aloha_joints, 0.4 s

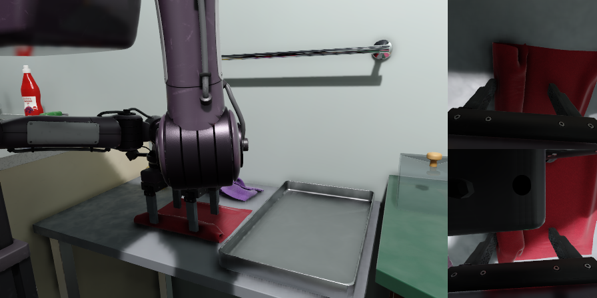R joints -4 4 -29 90 -11 -85 -48, 374 -51 750, 0 -1 -100, 100 -3 0, 86. L joints -5 3 -28 91 -7 -85 -57, 372 61 750, 0 0 -100, 100 -3 0, 86. Torso joints 811. Base. Camera -257 -432 1104, 86 44 -25, 44 -90 -4
[-0.096, 0.061, -0.481, 1.595, -0.115, -1.481, -1.000, 0.78, -0.068, 0.065, -0.505, 1.577, -0.191, -1.484, -0.842, 0.78, 0.811, 0.000, 0.000, 0.000]

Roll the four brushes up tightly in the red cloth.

[-0.145, 0.165, -0.583, 1.677, -0.068, -1.401, -0.933, 0.64, -0.113, 0.173, -0.616, 1.663, -0.141, -1.404, -0.773, 0.64, 0.811, 0.000, 0.000, 0.000]
